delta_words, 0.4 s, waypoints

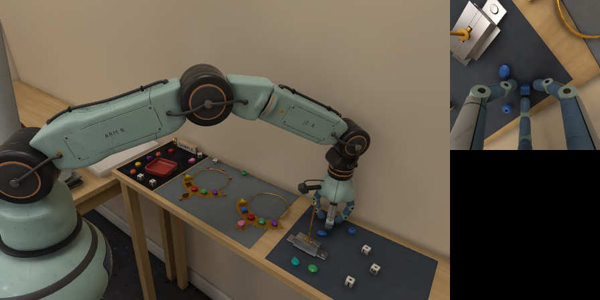R 284 588 634, 1 100 0, 38 0 92, 32, tips 0 -24 147, 21 12 146, -21 12 147. Camera 608, 0 50 86, 100 0 0

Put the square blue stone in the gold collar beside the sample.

R down 9 close 8t500504500i497498500m504497500
